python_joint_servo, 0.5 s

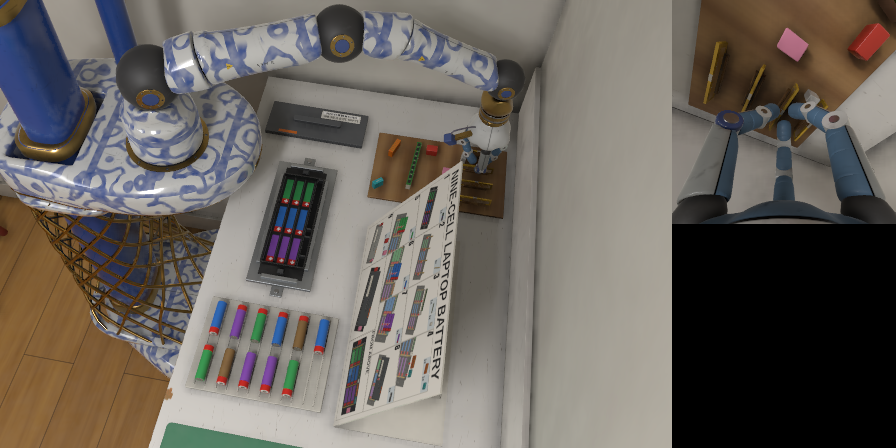R joints -20 74 -17 43 18 64 -82, 682 160 36, 1 1 -100, 0 100 1, 13, tips 0 -15 146, 13 7 147, -13 7 146. Torso joints 572. Base. Camera 509 -785 1213, -8 53 -85, 99 17 2
arm.servo_j([-0.354, 1.290, -0.294, 0.748, 0.317, 1.125, -1.438])
arm.gripper.move(0.013)
arm.move_thumb(0.000, -0.015, 0.146)
arm.move_index(0.013, 0.007, 0.147)
arm.move_middle(-0.013, 0.007, 0.146)
torso.move(0.572)
base.move(0.000, 0.000, 0.000)

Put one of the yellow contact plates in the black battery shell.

arm.servo_j([-0.348, 1.298, -0.287, 0.746, 0.321, 1.117, -1.444])
arm.gripper.move(0.011)
arm.move_thumb(0.000, -0.012, 0.146)
arm.move_index(0.011, 0.006, 0.147)
arm.move_middle(-0.011, 0.006, 0.147)
